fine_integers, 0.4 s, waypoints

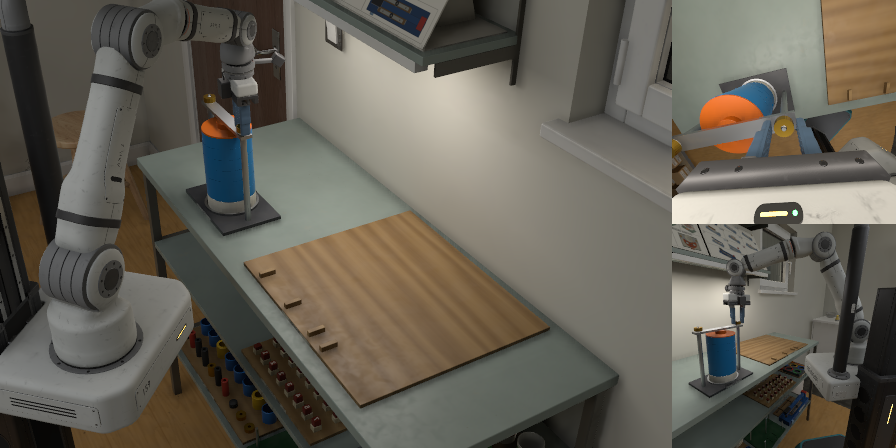R 150 558 259, 0 0 -100, 60 -80 0, 35. Base. Camera 764 -1030 1099, -20 81 -54, 97 25 0
15022,55778,25923,-29759,-9930,-26,3464,0,0,0

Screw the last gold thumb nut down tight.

15020,55777,25914,-26603,-16477,-8,3464,-1,6,3
